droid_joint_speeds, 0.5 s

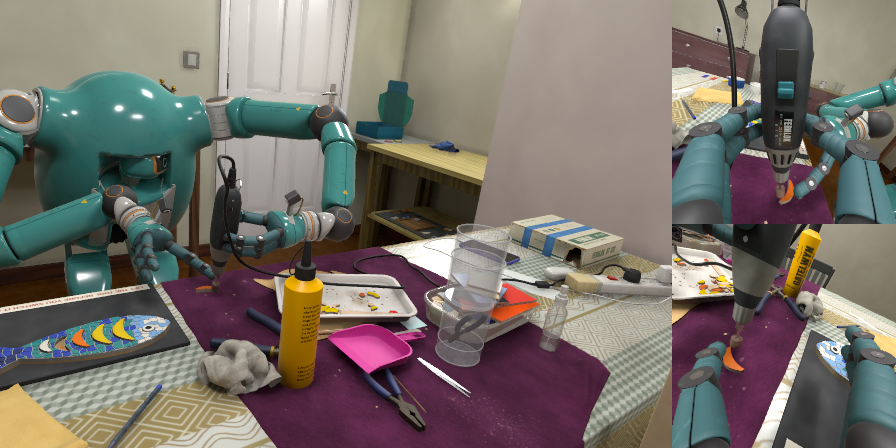R joints 66 38 -53 130 -14 -81 133, 545 -16 58, 92 25 -31, 36 -86 36, 126, tips 0 -75 145, 12 74 147, -12 74 147. L joints 120 61 -120 77 41 68 153, 582 53 139, -6 -100 1, -97 7 24, 39, tips 0 28 145, 12 -29 147, -12 -28 146. Torso joints 335. Base. Camera 1338 -272 450, -76 57 -32, 57 82 11

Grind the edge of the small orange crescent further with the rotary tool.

[0.02, -0.37, -0.11, -0.12, -0.43, -0.64, 0.07, 0.00, 0.000, 0.000, 0.000, 0.000, 0.000, 0.000, 0.000, 0.000, 0.000, 0.12, -0.07, -0.04, 0.01, -0.08, -0.14, 0.08, 0.81, 0.000, 0.000, 0.000, 0.000, 0.000, 0.000, 0.000, 0.000, 0.000, 0.000, 0.000, 0.000, 0.000]
